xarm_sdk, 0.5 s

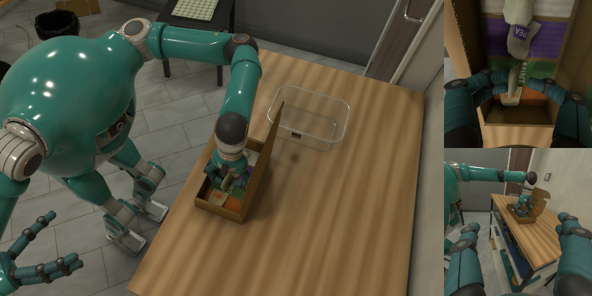R 328 -346 176, 38 92 -7, 90 -34 28, 126, tips 0 -75 146, 12 74 147, -12 74 147. L 526 4 22, 0 0 -100, 100 9 0, 27, tips 0 23 129, 12 -21 130, -12 -21 131. Base. Camera 717 -402 818, -27 51 -82, 88 47 1
right.set_servo_cartesian([328.0, -345.9, 175.8, 103.9, -73.1, 144.5])
right.set_gripper_position(850)
right.move_thumb(0.0, -74.9, 145.6)
right.move_index(11.5, 73.6, 146.7)
right.move_middle(-11.5, 73.6, 146.7)
left.set_servo_cartesian([526.1, 3.8, 21.8, 179.9, 0.2, 95.2])
left.set_gripper_position(181)
left.move_thumb(0.0, 22.9, 129.2)
left.move_index(11.5, -21.2, 130.4)
left.move_middle(-11.5, -21.1, 130.7)
base.move(0.0, 0.0, 0.0)

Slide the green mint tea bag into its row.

right.set_servo_cartesian([327.9, -345.9, 175.8, 104.0, -73.1, 144.5])
left.set_servo_cartesian([510.8, 6.3, 70.4, 169.9, 0.1, 94.8])
left.set_gripper_position(230)
left.move_thumb(0.0, 26.6, 129.3)
left.move_index(11.5, -25.0, 130.4)
left.move_middle(-11.5, -24.9, 130.6)
base.move(-0.1, -0.2, 0.0)
